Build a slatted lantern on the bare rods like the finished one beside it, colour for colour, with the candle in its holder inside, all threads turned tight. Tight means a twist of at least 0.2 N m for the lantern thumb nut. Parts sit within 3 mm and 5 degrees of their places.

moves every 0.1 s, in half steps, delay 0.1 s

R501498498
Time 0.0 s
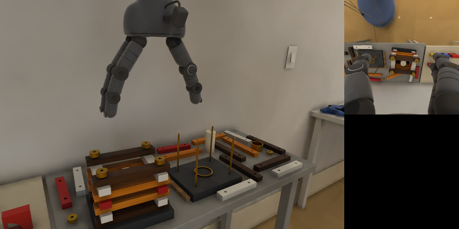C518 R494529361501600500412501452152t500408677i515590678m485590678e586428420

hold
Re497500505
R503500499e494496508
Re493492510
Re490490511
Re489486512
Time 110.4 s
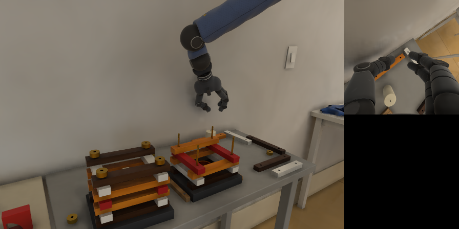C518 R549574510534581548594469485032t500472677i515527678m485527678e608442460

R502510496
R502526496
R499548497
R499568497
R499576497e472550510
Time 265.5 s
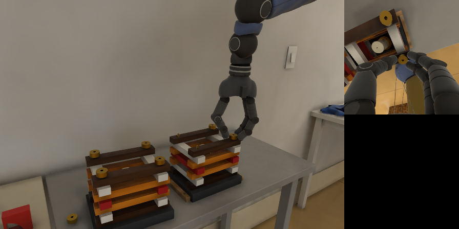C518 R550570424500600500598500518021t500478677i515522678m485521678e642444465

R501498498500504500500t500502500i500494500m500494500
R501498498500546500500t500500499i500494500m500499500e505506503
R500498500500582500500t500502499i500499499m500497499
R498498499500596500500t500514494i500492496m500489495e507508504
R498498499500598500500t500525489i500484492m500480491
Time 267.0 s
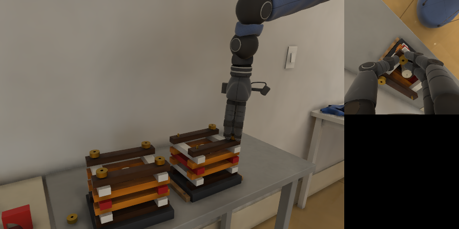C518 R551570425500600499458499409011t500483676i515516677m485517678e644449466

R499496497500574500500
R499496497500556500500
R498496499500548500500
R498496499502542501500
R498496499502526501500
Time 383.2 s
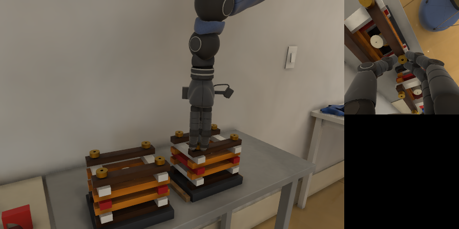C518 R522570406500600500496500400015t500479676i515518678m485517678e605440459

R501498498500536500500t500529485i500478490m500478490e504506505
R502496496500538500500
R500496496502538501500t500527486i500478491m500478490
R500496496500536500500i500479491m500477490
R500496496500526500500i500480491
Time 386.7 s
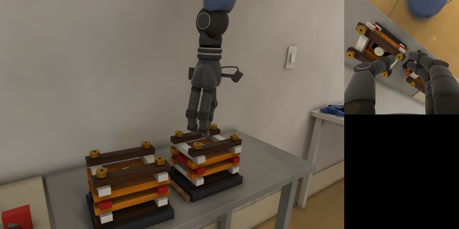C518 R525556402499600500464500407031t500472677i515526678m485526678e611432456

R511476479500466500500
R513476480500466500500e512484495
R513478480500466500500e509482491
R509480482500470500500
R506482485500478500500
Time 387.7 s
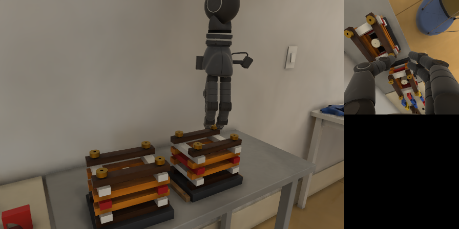C518 R528549396500600500503500400031t500472677i515526678m485526678e612426453

hold
hold
hold
hold
hold
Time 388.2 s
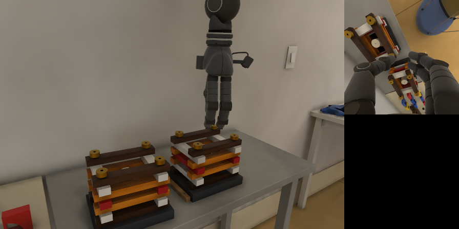C518 R529549396500600500503500400031t500472677i515526678m485526678e612426453

hold
hold
hold
hold
hold
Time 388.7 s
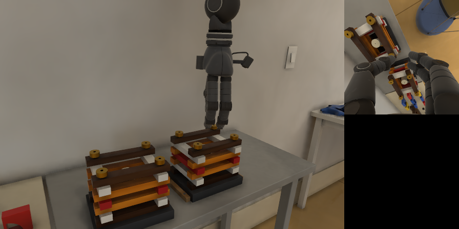C518 R529549396500600500503500400031t500472677i515526678m485526678e612426453

done
